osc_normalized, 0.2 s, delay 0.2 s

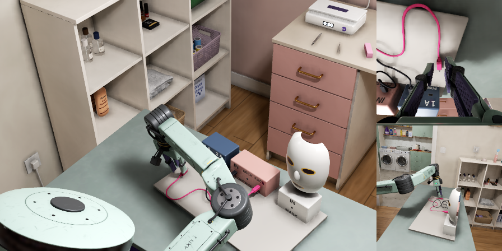R 779 221 884, 28 -3 -96, 8 100 0, 22. Base. Camera -252 -547 2091, 64 45 -63, 54 -84 -4

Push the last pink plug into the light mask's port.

[0.004, -0.002, -0.025, 0.000, 0.000, 0.000, 0.63, 0.000, 0.000, 0.000]
